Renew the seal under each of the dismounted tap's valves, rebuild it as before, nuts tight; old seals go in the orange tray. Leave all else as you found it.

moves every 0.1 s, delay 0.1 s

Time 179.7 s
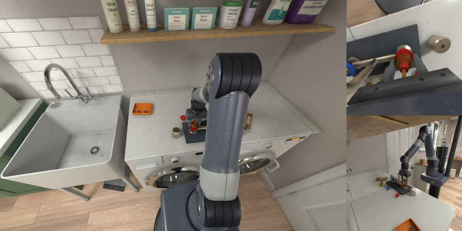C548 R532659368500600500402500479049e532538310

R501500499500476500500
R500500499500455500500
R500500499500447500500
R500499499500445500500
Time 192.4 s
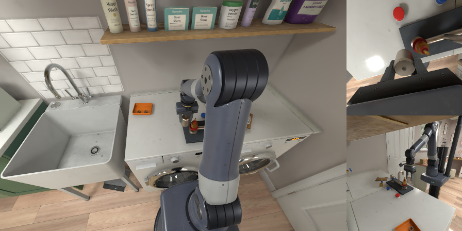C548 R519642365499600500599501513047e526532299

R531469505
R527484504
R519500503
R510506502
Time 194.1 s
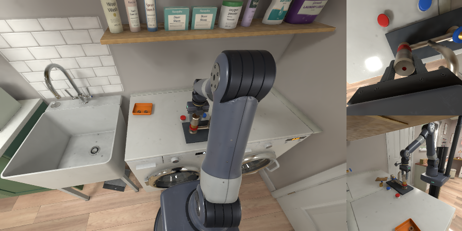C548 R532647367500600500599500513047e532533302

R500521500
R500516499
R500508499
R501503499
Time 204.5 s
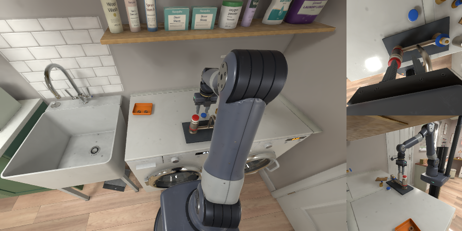C548 R543636374500600500599500513036e536533302

R544514523
R543516523
R542518523
R542519523
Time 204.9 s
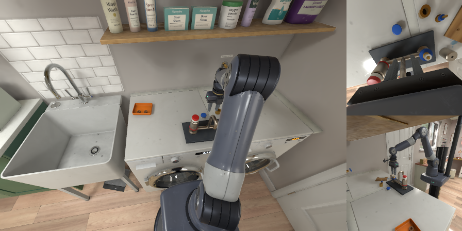C548 R562643384500600500599500513035e544541313

R541520522
R540522522
R540523522
R540523521
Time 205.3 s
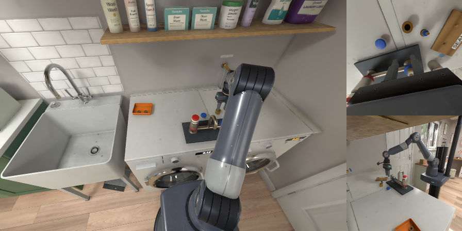C548 R580652394500600500599500513035e554553324

R536521519
R531518517
R523513512
R513507506
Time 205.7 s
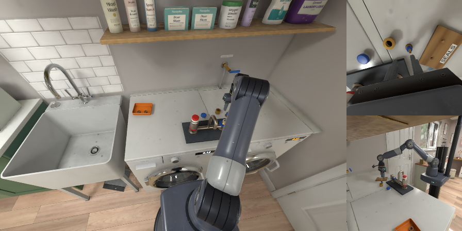C548 R596661403500600500599500514035e564568333

R505502502
hold
hold
hold
hold
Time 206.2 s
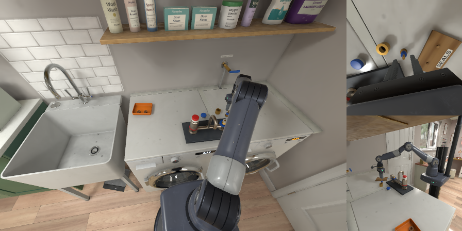C548 R599664405500600500599500513035e566572334

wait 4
R499499499
hold
hold
hold
R500508499
R500519500
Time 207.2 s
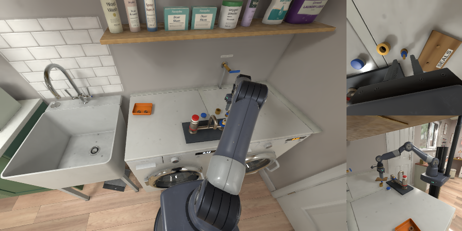C548 R599664405500600500599500513035e565572334

R499525500
R499526499
R499520499
R500513499
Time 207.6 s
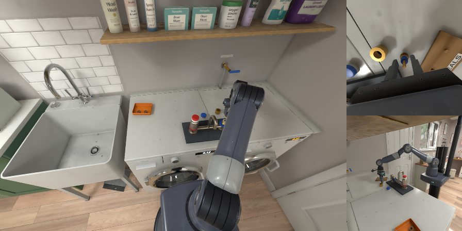C548 R599675405500600500599500513035e566577336

R500505499
hold
hold
R499499499500501500474
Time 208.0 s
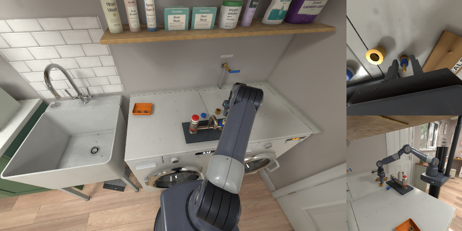C548 R599677405500600500599500513035e567579337

hold
R500499499500500500500
hold
R500499499
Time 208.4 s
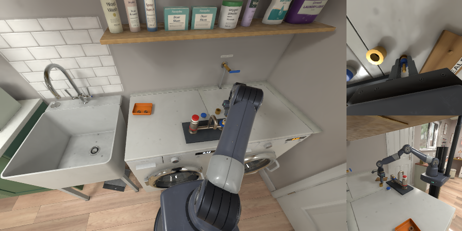C548 R599677405500600500599500513019e567579337

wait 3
R498487497
R495474492
R490465482
R484463471
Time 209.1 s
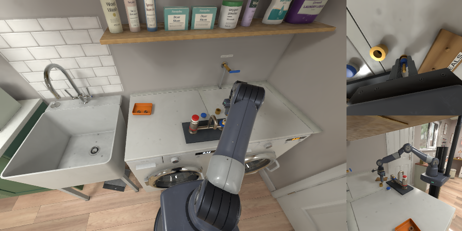C548 R598672403500600500599500513018e566574335

R480463465
R478466463
R477470461
R477473459
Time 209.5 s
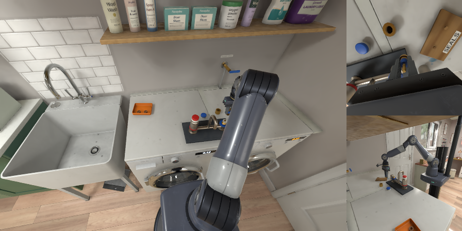C548 R590657390500600501599500513018e560555324

R481482465
R485492472
R491501484
R496504493
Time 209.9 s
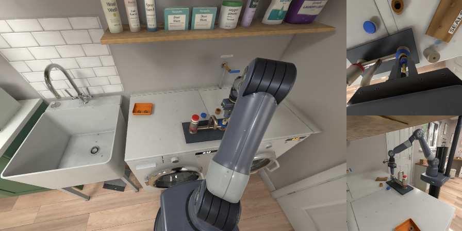C548 R582649375500600500599500513018e553542312

R499503499
hold
hold
R500499499
